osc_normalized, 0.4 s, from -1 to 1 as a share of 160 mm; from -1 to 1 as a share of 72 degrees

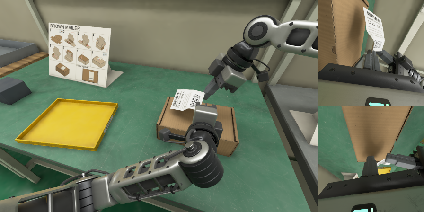R 513 -56 170, 3 40 -92, -98 -16 -10, 0. L 458 -47 156, 97 -8 -25, 24 -2 97, 0. Base. Head 11 41. Camera 122 17 448, 74 15 -66, 20 -98 0

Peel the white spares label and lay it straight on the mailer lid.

[0.004, 0.011, 0.062, 0.000, 0.000, 0.000, 1.00, 0.000, 0.011, 0.056, 0.000, 0.000, 0.000, 1.00, 0.000, 0.000, 0.000, 0.000, 0.000]
